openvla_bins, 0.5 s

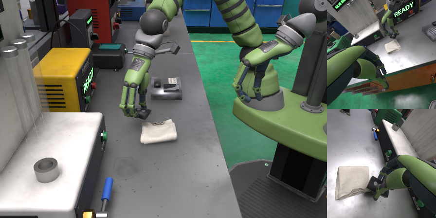R -71 0 867, 0 85 53, -52 45 -73, 35, tips 15 17 147, 23 68 143, 6 68 144. L 235 -36 766, -1 86 51, 98 -10 19, 22, tips 15 -22 147, 23 -59 144, 6 -59 144. Camera 503, 2 -86 -51

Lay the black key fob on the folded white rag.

148 135 115 130 66 92 44 128 128 128 128 128 128 128 128 128 128 128 128 128 128 128 47 128 128 128 128 128 128 128 128 128
